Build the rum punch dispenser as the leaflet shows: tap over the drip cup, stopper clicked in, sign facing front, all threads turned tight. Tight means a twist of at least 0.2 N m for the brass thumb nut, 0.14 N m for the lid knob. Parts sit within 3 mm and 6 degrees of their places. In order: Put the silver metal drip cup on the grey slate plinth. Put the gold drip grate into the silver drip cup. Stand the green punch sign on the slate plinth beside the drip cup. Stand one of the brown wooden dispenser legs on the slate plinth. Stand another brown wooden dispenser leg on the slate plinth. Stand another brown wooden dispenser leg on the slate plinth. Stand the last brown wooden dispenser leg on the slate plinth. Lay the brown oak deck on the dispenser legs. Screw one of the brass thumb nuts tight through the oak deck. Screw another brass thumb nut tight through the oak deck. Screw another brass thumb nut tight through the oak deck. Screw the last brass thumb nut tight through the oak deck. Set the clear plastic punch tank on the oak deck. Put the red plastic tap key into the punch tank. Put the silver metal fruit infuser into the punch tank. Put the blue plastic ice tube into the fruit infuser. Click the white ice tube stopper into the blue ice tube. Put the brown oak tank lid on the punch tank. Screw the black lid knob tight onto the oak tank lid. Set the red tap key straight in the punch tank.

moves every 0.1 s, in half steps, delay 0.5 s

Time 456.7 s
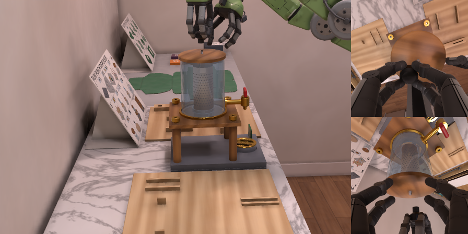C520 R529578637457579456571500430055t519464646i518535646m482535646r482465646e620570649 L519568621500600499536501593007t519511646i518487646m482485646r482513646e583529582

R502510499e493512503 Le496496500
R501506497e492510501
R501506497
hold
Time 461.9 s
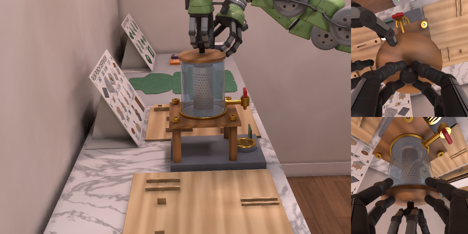C520 R530584637456578456571500429055t519464646i518535646m482536647r482465647e620577649 L517577624500600500443500418007t519510646i518487646m482485646r482512646e579539585

L503502497500612500500
Re496504500 L501502497500612500500e496500501
Rm500499500r500498500 L501502497500612500500e498498501
L503502497498612501500e498498501
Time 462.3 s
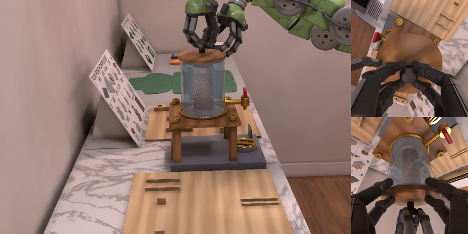C520 R530584637456578456571500429055t519464646i518535646m482536647r482465647e620578649 L517577624500600500403500477007t519510646i518487646m482485646r482512646e579539585

L503502497500610500500
L501502497500594500500
L501502497500572500500
Rr500499500 L503502497500540500500
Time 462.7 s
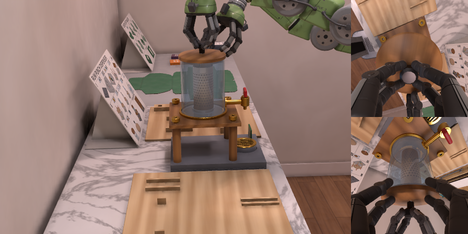C520 R530584637456578456571500429055t519464646i518535646m482536647r482465647e620578649 L517577624500600500417500556007t519510646i518487646m482485646r482513646e579539585

hold
hold
Lm500507497
Lt499499499i500505498m500504498r500495498
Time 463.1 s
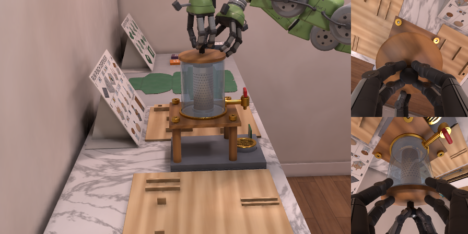C520 R530584637456578456571500429055t519464646i518535646m482535647r482464647e620578649 L517577625500600500472501596007t519510646i518487646m482485646r482513646e578540585

L503502497500494500500t499506501i500497500m500498500r500503500
Rr500500501 L503502497500488500500t499511501i500492501m500494501r500508501
Rr500501500 L503502497500474500500t499511501i500491501m500493501r500509501
L502500495500454500500t500508501i500491501m500494501r500509501
L502498495501424502500t500502500i500496500m500497500r500504500
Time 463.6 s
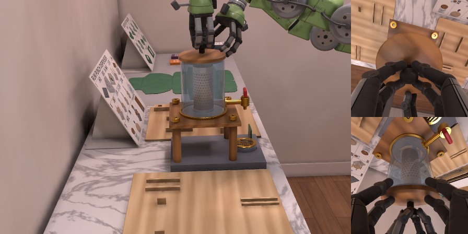C520 R530584637456578456571500429055t519464646i518535646m482535646r482464646e620578649 L517577625500600500478500598007t519510646i518487646m482485646r482513646e578541585

L505498496501396502500i500499500m500499500r500501500
Rm500501500 L505498496500384500500i500501500
L503498497500382500500e502488499
L503498497500382500500e498502501
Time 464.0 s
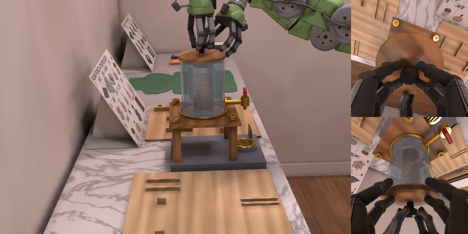C520 R530584638456578456571501429055t519464646i518535646m482535646r482464647e620578649 L517578624501600500460501592027t518522647i518479647m482479646r482521647e578540585

L503500497500382500500e498502501
L503498497500382500500e500500500
Rm500500501 L503500497500382500500e498502501
L504500499500382500500e498502501
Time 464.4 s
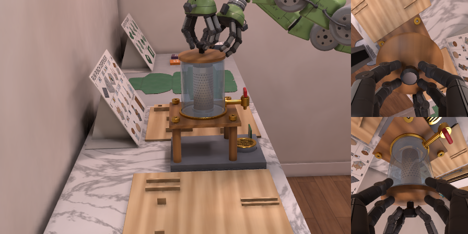C520 R530584637456578456571500429055t519464646i518535646m482535646r482464646e620578649 L517577624500600500406500534028t518522647i518478647m482478646r482522647e580536584

Rr500501501 L506500498500382500500e498500501
L505500496500382500500e500500500
L503500497500382500500e497500499
L501498497500382500500e497502499
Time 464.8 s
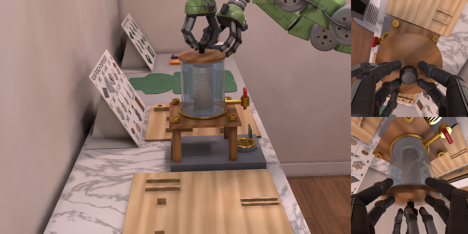C520 R530584638456578456571500429055t519464646i518535646m482536646r482464646e620578649 L517577624500600500414500449028t518522647i518478647m482478646r482522647e580536584

L503498497500382500500e497502499
Rm500499500 L503500497500382500500e499500498
L503500497500382500500e499500498
L503500497500382500500e499502498
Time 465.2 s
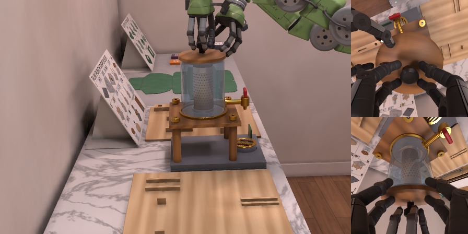C520 R530584638456578456571500429055t519464646i518535646m482536647r482465647e620578649 L517577624500600499484499401028t518522647i518478647m482478646r482522647e580536584

L503500497500382500500e499504498
Rr500500499 L503498497501382502500e499502498
L503498497501382502500e499500498
L503500497500382500500e497502499
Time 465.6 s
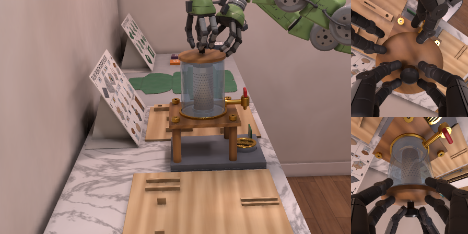C520 R530584638456578456571501429055t519464646i518535646m482536647r482465647e620578649 L517577624500600499566499425028t518522647i518478647m482478646r482522647e580536584

L503500497500382500500e497502499
L503500497500382500500e499500498
L503500497500386500500e499494498
Rr500501501 L503498497500404500500
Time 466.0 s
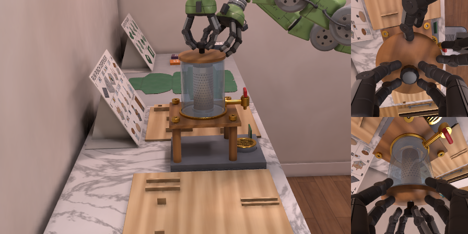C520 R530584637456578456571500429055t519464646i518535646m482536646r482464646e620578649 L517577624500600499600500502028t518522647i518478647m482478646r482522647e580536584

Rm500500501 L503498497500426500500e500498500
L503498497501460502500
hold
L503498497500498500500
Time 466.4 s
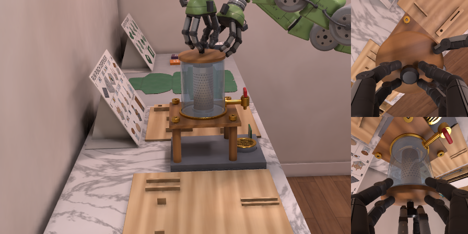C520 R530584637456578456571500429055t519464646i518535646m482535646r482464646e620578649 L517578624500600499563500578028t518522647i518478647m482478646r482522647e580536584

L503500497
hold
Lt500497500i500503500m500503500r500496500
Lt500495500i500505500m500505500r500494500
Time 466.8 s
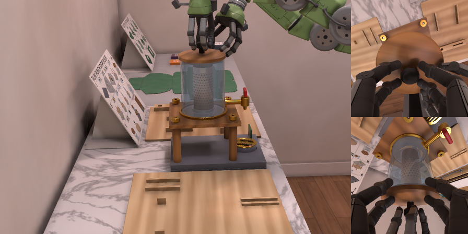C520 R530584637456578456571500429055t519464646i518535646m482535647r482465647e620578649 L517577624500600500533500594028t518522647i518478647m482478646r482522647e580535584

L504498499500502500500t500495500i500505500
Lt500495500i500505500m500505500r500494500
L503498497501504502500t500495500i500505500m500505500r500494500
Lt500495500i500506500m500505500r500494500
Rr500500499 L503500497500504500500t500499500i500501500m500505500r500499500
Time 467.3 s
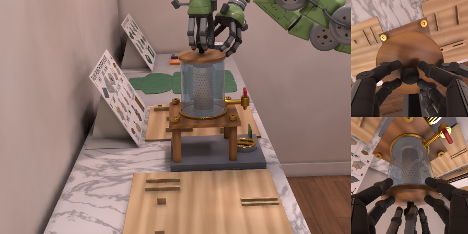C520 R530584637456578456571500429055t519464646i518535646m482535647r482465647e620578649 L517577624500600500533500594025t518520647i518479647m482479646r482521647e580535584

L503500497500508500500t500497499i500505498m500504499r500495498
L503500497500514500500t500495497i500508496m500507497r500491496
L503500497500530500500m500506497
L503500497500550500500t500495498
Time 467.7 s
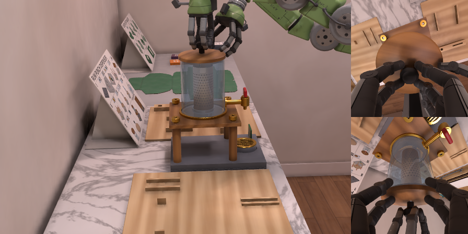C520 R530584637456578456571500429055t519464646i518535646m482535647r482465647e620578649 L517577625499600500535500594014t518515647i518484647m482485647r482515648e580536584

L503500497500580500500m500504498
L503500497500604500500
Rr500500501 L503500497500614500500
L503500497500616500500e496508500
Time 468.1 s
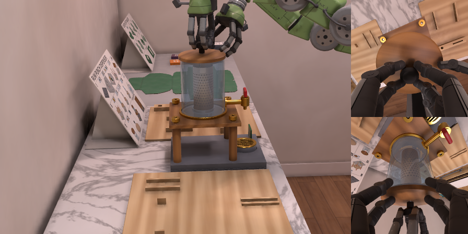C520 R530584637456578456571500429055t519464646i518535646m482535647r482465646e620578649 L517577624500600500543500590012t519514646i518485647m482487646r482513647e580536584

L503500497500618500500e497500499
L503500497500618500500e497498499
Rm500501500 L503500497500616500500e497500499
Rr500499500 L503500497500616500500e498500501
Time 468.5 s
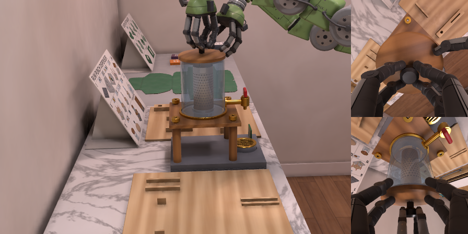C520 R530584637456578456571500429055t519464646i518535646m482535647r482465646e620578649 L517577625500600500588500548011t519513646i518486646m482487646r482513646e579540585

L503500497500618500500
Re497504499 L503500497500618500500e498498501
L503500497500616500500
L505500496500616500500e499500498
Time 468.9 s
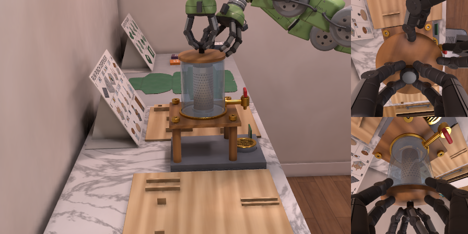C520 R530584637456578456571500429055t519464646i518535646m482535647r482465647e620578649 L517577625500600500593500463011t519513646i518485646m482487646r482513646e579539585

L503500497500618500500e500498500
L503500497500618500500e498498501
L503500497500618500500e498502501
L503500497500616500500e498504501
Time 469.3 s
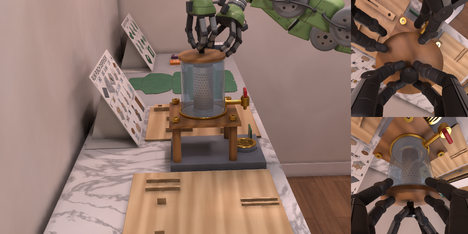C520 R530584637456578456571500429055t519464646i518535646m482536646r482465646e620578649 L517577625500600500533500405011t519513646i518485646m482487646r482513646e579540585

L503500497500616500500e500502500
L503500497501616502500e500502500
L505500496501616502500e501502497
Rr500498500 L505500496500618500500e500502500
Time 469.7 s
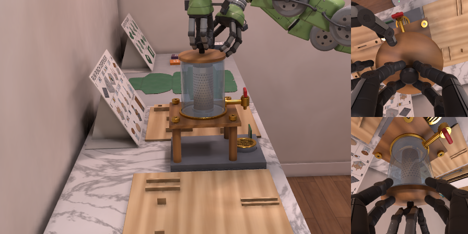C520 R530584637456578456571500429055t519464646i518535646m482536646r482465646e620578649 L517578625500600500449500414011t519513646i518486646m482487646r482513646e579539585

Rm500499500 L503500497500618500500e496502501
L503500497500618500500e498502501
Rr500498501 L503500497500618500500e498502501
L503500497500614500500e498506501
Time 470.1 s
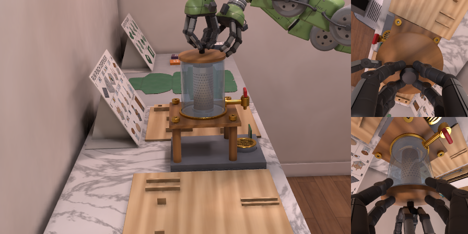C520 R530584637456578456571500429055t519464646i518535646m482536646r482465646e620578649 L517578625500600500401500483011t519513646i518486646m482487646r482513646e579540585

Rm500499501 L503500497501596502500
L503500497500572500500
L503500497500540500500i501507498m501505498r501494498
hold
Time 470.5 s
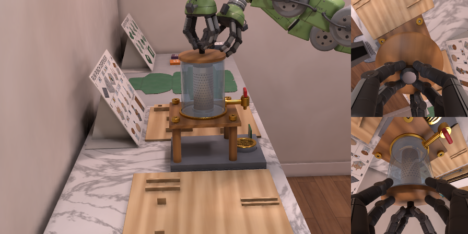C520 R530584637456578456571500429055t519464646i518535646m482536646r482464646e620578649 L517578625500600500431500572011t519513646i518486646m482487646r482513646e579540585

hold
hold
Rr500499500
hold
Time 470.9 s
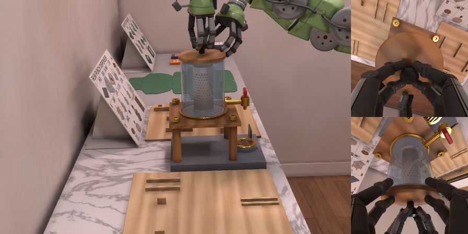C520 R530584637456578456571501429055t519464646i518535646m482535647r482464647e620578649 L517578625500600500477501597011t519513646i518486646m482487646r482513646e578541585

L504502494
hold
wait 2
L503498497500498500500t500498499i501503499m501502499r501497499
Rr500499500 L503496497500494500500t500501500i500501500m500501500r500499500
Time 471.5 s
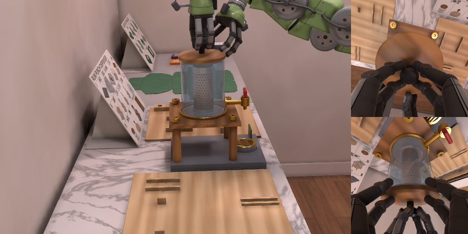C520 R530584637456578456571500429055t519464646i518535646m482535647r482464647e620578649 L517578625500600500479500598011t519513646i518486646m482487646r482513646e579542585

Rr500500499 L503496497500478500500i500499500m500499500r500501500
Rr500500499 L503498497500458500500t500501500i500498500m500498500r500502500
Rr500501500 L503498497500426500500t500502500i500497500m500498500r500502500
Rm500501500 L503498497500396500500t500503500i500497500m500497500r500503500
Rm500501500 L503498497501384502500t500507500i500493500m500494500r500508500e503482497
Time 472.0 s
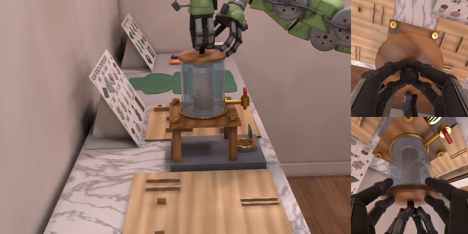C520 R530584637456578456571500430055t519464646i518535646m482536647r482464647e620578649 L517578624500600500478500597012t519513646i518486646m482487646r482513647e579542585

L503498497501382502500i500495500m500494500e501494497
L503500497500382500500t499504500i500497500m500496501r500505500e497498499
L503498497502382499500e497500499
L503500497502382499500e497500499
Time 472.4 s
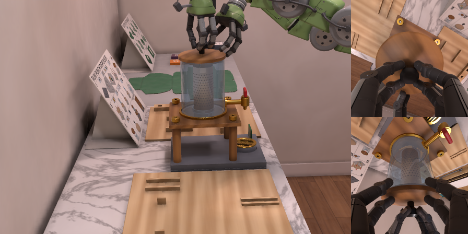C520 R530584637456578456571500429055t519464646i518535646m482535647r482464646e620578649 L517577624500600499440501580017t519516647i518483647m482484646r482515647e579538585

L503500497500380500500e496502501
L503498497500380500500e496500501
L505500496500382500500e498498501
L505500496500382500500e498500501
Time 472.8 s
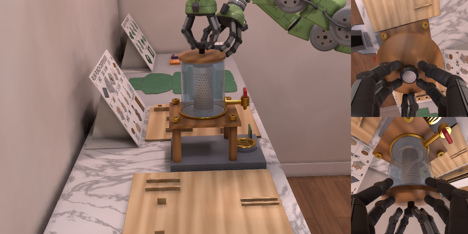C520 R530584637456578456571500429055t519464646i518535646m482535646r482465646e620578649 L517577624500600500400500494028t518522647i518478647m482479647r482522647e580537584

L503500497500382500500e496500501
Rr500499501 L503500497502380499500e496502500
L503498497502380499500e497500499
L503500497500382500500e498498501
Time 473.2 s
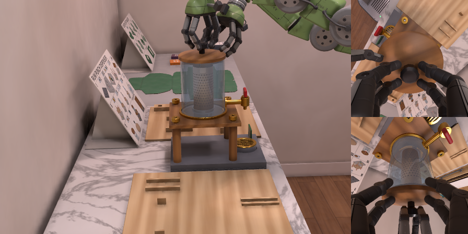C520 R530584637456578456571500429055t519464646i518535646m482535646r482465646e620578649 L517577624500600500433500426028t518522646i518478647m482479647r482522647e580537584

L503498497500382500500e496498501
L503500497500382500500e498502501
L503500497500380500500e496502500
L503498497500380500500e498500501
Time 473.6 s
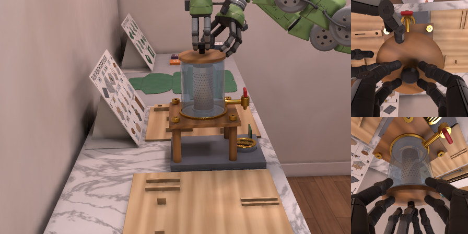C520 R530584637456578456571500429055t519464646i518535646m482535646r482465647e620578649 L517577624500600500515500401028t518522646i518478647m482479647r482522647e580537584

Rm500501501 L503500497500382500500e497500499
L503500497500382500500e497502499
Rr500499500 L503500497500382500500e497502499
L503498497501382502500e499500498
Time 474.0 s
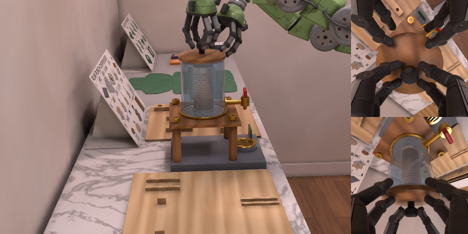C520 R530584638456578456571501429055t519464646i518535646m482535646r482465647e620578649 L517577624500600499586500448028t518522646i518478647m482479647r482522647e580537584

L503500497501384502500e501496497
Rm500502501e496504500 L504500499500402500500e500494500
L503498497500426500500
L503500497500460500500
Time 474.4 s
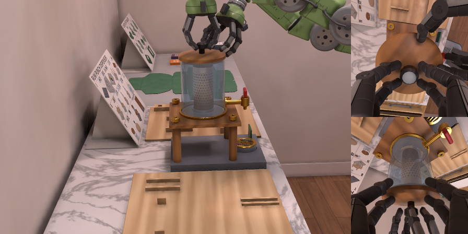C520 R530584637456578456571501429055t519464646i518535646m482535647r482464647e620578649 L517577624500600499594500533028t518522646i518478647m482479647r482522647e580536584

Rm500502500
hold
L503498497
hold
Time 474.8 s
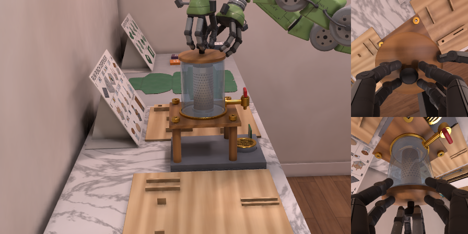C520 R530584637456578456571500429055t519464646i518535646m482535647r482464647e619578649 L517577624500600499539500592028t518522646i518478647m482479647r482522647e580535584

Rr500499500
Lt500495500i500505500m500506500r500495500
L503498497
L503498497502502499500t500495500i500505500m500506500r500495500
Lt500495500i500505500m500506500r500495500
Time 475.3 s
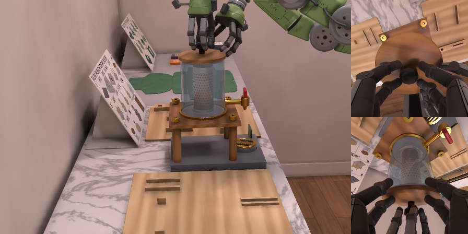C520 R530584637456578456571500429055t519464646i518535646m482536646r482465647e619578649 L517577624500600500534500594028t518522646i518478647m482479647r482522647e580534584

L503500497500502500500t500495500i500505500m500501499r500495500
Lt500495500i500505500r500495500
L503500497501506502500t500499499i500503499m500505498r500497499
L503500497501510502500t500497498i500507497m500510497r500494497
L503500497500522500500i500506497r500495497
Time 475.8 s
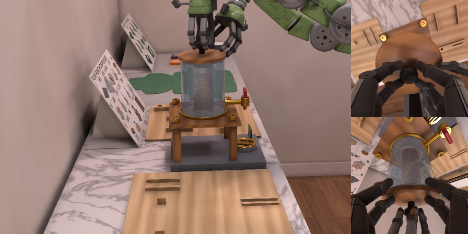C520 R530584638456578456571500429055t519464646i518535646m482536646r482465646e619578649 L517577624500600500535500594016t518516646i518483647m482484647r482516647e580534584

Rm500502501 L503498497500540500500i500505498m500507498r500495498
L503498497500566500500m500505499e494522502
L505500496500592500500
L505500496500610500500
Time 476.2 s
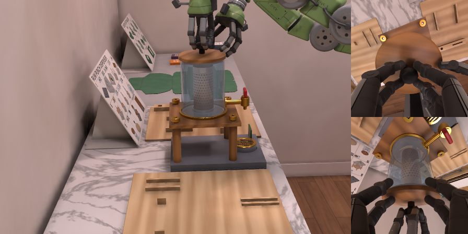C520 R530584637456578456571500429055t519464646i518535646m482536646r482465646e619578649 L517577624500600500538500593012t518514647i518485647m482485647r482514647e581535584

Rm500501501 L503500497500616500500i500505498m500506498r500494498e494508502
Rr500499501 L503500497500616500500t500497499i500506498
L503500497500616500500e498500501
L503500497500616500500e499498498
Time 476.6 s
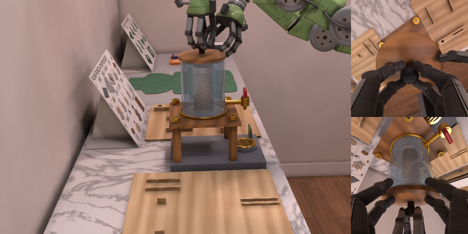C520 R530584637456578456571500429055t519464646i518535646m482536647r482465646e619579649 L517577624500600500569500572011t518514646i518486646m482487647r482514646e580538584

Rm500500501r500499500 L503500497500616500500e499500498
Rm500499500 L503500497500618500500e497502499
L503500497500618500500e497500499
L503500497500616500500e499500498
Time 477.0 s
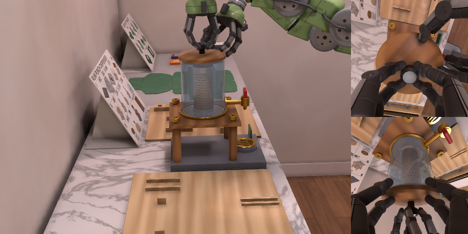C520 R530584637456578456571500429055t519464646i518535646m482536647r482464647e619578649 L517577624500600500600500495011t519514646i518486646m482487647r482514646e579540585

L503500497500616500500e497502499
L503500497500618500500e497502499
L503500497500616500500e497502499
Rm500499500 L503500497500616500500e499500498
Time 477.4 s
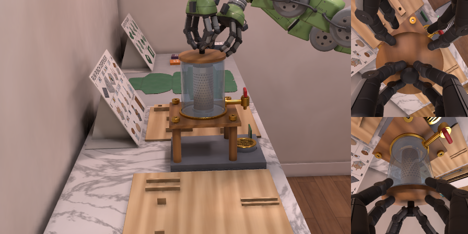C520 R530584637456578456571500429055t519464646i518535646m482536647r482464647e619578649 L517577624500600500561500421011t519513646i518487646m482487647r482514646e579540585

L503500497500616500500e500500500
L503500497501616502500e500500500
Rr500501500 L503500497501618502500
Rr500501500e496504500 L503500497500618500500e498500501
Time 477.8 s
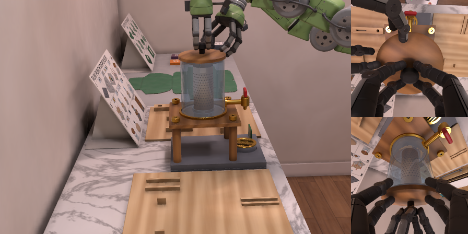C520 R530584637456578456571500429055t519464646i518535646m482536647r482464647e619578649 L517577624500600500479500402011t519513646i518487646m482487647r482514646e579540585

Rm500499500 L503500497500616500500e498494501
L503500497500616500500e500500500
L503500497501616502500e498502501
L503500497501618502500
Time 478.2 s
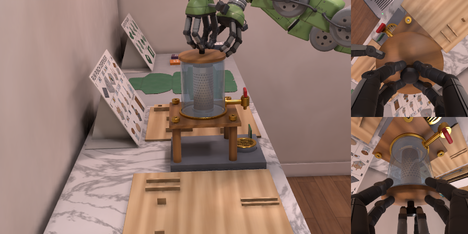C520 R530584637456578456571500429055t519464646i518535646m482536647r482463647e619579649 L517578624500600500412500452011t519513646i518487646m482487647r482514646e579540585

Rr500502500 L503500497500618500500e498504501
L503500497500606500500
L503500497500584500500
L503500497501556502500
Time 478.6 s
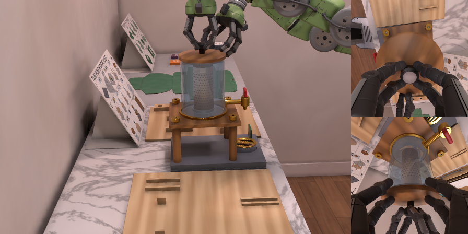C520 R530584637456578456571500429055t519464646i518535646m482536647r482464647e619579649 L517578624500600500407500536011t519513646i518487646m482487647r482514646e579540584

Rm500498500 L503500497501526502500
Rr500502500
hold
hold
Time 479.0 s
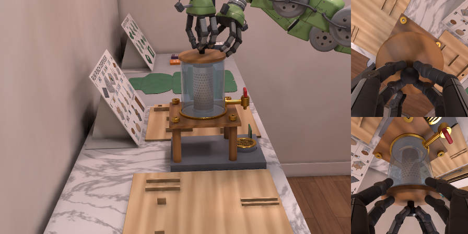C520 R530584637456578456571500429055t519464646i518535646m482536646r482464647e619579649 L517578624500600500467500594011t519513646i518487646m482487646r482514646e579541585

L503498497500498500500t500498499i501503499m501503499r501497499
Rr500503500 L503496497500494500500t500499500i500500501m500501500r500499500
L503496497500478500500t500501500i500499500m500499500r500501500
L503496497500456500500t500502500i500498500m500498500r500502500
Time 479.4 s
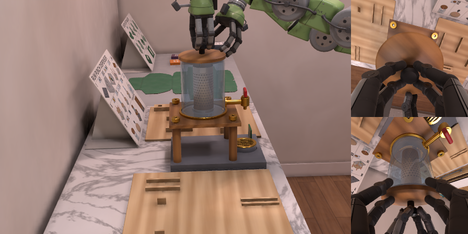C520 R530584637456578456571501429055t519464646i518535646m482536646r482464647e619579649 L517578624500600500478500598011t519513646i518487646m482487646r482514646e579542585

L503496497500424500500t500503500i500498500m500498500r500503500
L503498497500398500500t500503500i500497500m500497500r500503500
Rm500498501 L503498497500386500500t500505500i500493500m500493500r500507500
L503498497500382500500i500494500r500505500e501488497
L503498497500382500500m500496500e497504499
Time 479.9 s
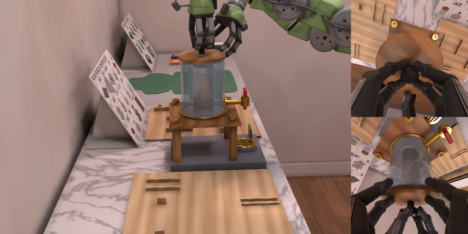C520 R530584637456578456571501429055t519464646i518535646m482536646r482464647e619579649 L517577624500600500467500594013t519515646i518486647m482486647r482515647e579541585

L503500497502382499500r500501500e497506499
L503500497500382500500e499500498
L503500497500382500500e498500501
L503500497500382500500e498500501
